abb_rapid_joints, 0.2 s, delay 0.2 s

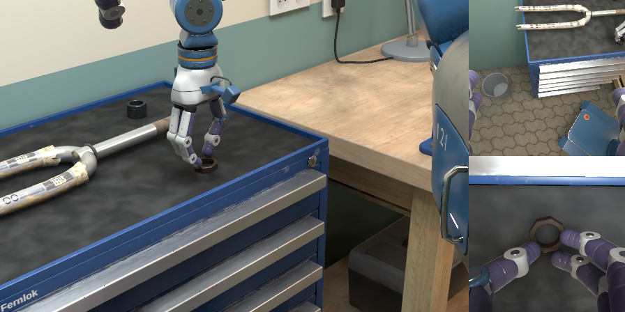R joints 160 20 115 -28 -46 -36, 478 -306 1003, 1 -2 -100, 66 75 -1, 14, tips 0 -15 144, 12 21 147, -12 12 144. L joints 172 15 79 24 -72 26, 573 193 1334, 35 -57 -74, -83 -56 4, 126, tips 0 75 145, 12 -74 147, -12 -74 147. Torso joints 709. Camera 400 717 1474, 2 -91 -42, -100 -2 -2
T_ROB_R: MoveAbsJ [159.6,19.9,114.6,-28.2,-45.7,-35.7], vmax, fine, tool0;
T_ROB_R: g_MoveTo 14.0;
T_ROB_R: Set_thumb [0.0,-14.8,143.7];
T_ROB_R: Set_index [11.5,20.9,146.9];
T_ROB_R: Set_middle [-11.5,11.6,143.8];
T_ROB_L: MoveAbsJ [171.8,14.7,79.2,24.0,-72.0,26.2], vmax, fine, tool0;
T_ROB_L: g_MoveTo 126.1;
T_ROB_L: Set_thumb [0.0,75.1,145.4];
T_ROB_L: Set_index [11.5,-74.1,146.5];
T_ROB_L: Set_middle [-11.5,-74.1,146.5];
Set_torso [708.7];

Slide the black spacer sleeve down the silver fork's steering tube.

T_ROB_R: MoveAbsJ [160.7,13.4,108.2,-36.3,-52.8,-56.6], vmax, fine, tool0;
T_ROB_R: g_MoveTo 61.7;
T_ROB_R: Set_thumb [0.0,-39.4,145.2];
T_ROB_R: Set_index [11.5,38.4,146.9];
T_ROB_R: Set_middle [-11.5,37.8,146.4];
T_ROB_L: MoveAbsJ [171.6,14.6,79.1,24.0,-71.9,26.2], vmax, fine, tool0;
